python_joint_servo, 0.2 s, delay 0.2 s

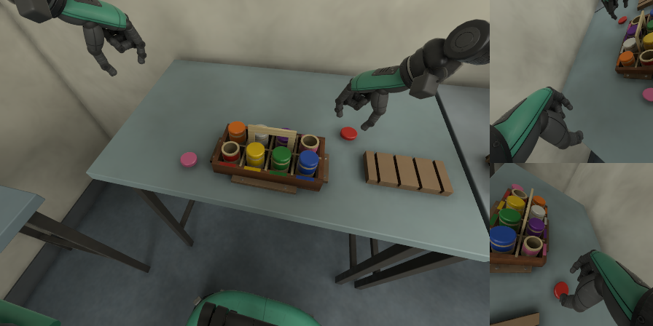R joints 122 41 -127 90 -52 34 148, 581 -113 66, -1 1 -100, 51 86 0, 29, tips 15 16 125, 15 78 125, 6 43 74, -10 40 66, -21 39 60. L joints 80 85 -56 106 93 -66 -18, 520 379 188, 10 15 -98, -81 58 1, 30, tips 15 -16 125, 15 -78 126, 7 -44 74, -10 -41 66, -21 -39 60. Torso joints 193. Base. Camera 158 20 429, 55 18 -81, 24 -97 -5
right.servo_j([2.128, 0.708, -2.213, 1.571, -0.906, 0.601, 2.579])
right.gripper.move(0.029)
right.move_thumb(0.015, 0.016, 0.125)
right.move_index(0.015, 0.078, 0.125)
right.move_middle(0.006, 0.043, 0.074)
right.move_ring(-0.010, 0.040, 0.066)
right.move_little(-0.021, 0.039, 0.060)
left.servo_j([1.402, 1.482, -0.972, 1.854, 1.621, -1.154, -0.312])
left.gripper.move(0.030)
left.move_thumb(0.015, -0.016, 0.125)
left.move_index(0.015, -0.078, 0.126)
left.move_middle(0.007, -0.044, 0.074)
left.move_ring(-0.010, -0.041, 0.066)
left.move_little(-0.021, -0.039, 0.060)
torso.move(0.193)
base.move(0.000, 0.000, 0.000)

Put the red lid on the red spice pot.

right.servo_j([2.058, 0.710, -2.202, 1.524, -0.898, 0.582, 2.517])
right.gripper.move(0.030)
right.move_thumb(0.015, 0.015, 0.125)
right.move_ring(-0.010, 0.040, 0.065)
right.move_little(-0.021, 0.039, 0.059)
left.gripper.move(0.031)
left.move_thumb(0.015, -0.015, 0.125)
